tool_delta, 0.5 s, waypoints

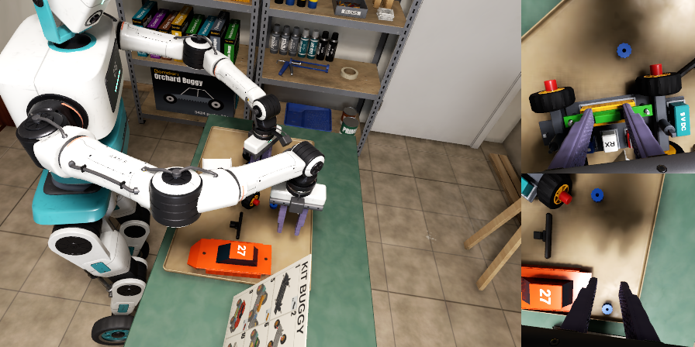R 150 788 562, 0 100 0, 99 0 -12, 35. L 74 839 809, 1 100 -1, -60 0 -80, 46. Base. Camera 901, 7 72 69, 100 -9 0

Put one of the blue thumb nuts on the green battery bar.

R522494505 L499497462500500500501 B500500500
